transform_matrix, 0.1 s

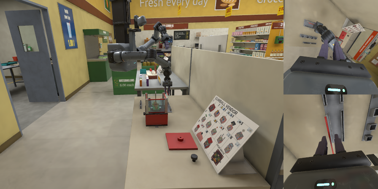R 446 81 115, 0 0 -100, -90 -44 0, 26. L 405 192 566, 37 -43 -82, 53 -63 57, 20. Base. Camera 895 -1457 631, -41 85 -32, 90 43 -3
right matrix: 0.437 -0.900 0.004 0.446 -0.900 -0.437 -0.003 0.081 0.004 -0.002 -1.000 0.115; gripper: 0.026
left matrix: 0.761 0.535 0.367 0.405 0.648 -0.626 -0.434 0.192 -0.002 0.568 -0.823 0.566; gripper: 0.020
base: 0.000 0.000 0.000

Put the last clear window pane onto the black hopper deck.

right matrix: 0.429 -0.903 0.003 0.447 -0.903 -0.429 -0.003 0.081 0.004 -0.002 -1.000 0.116; gripper: 0.000
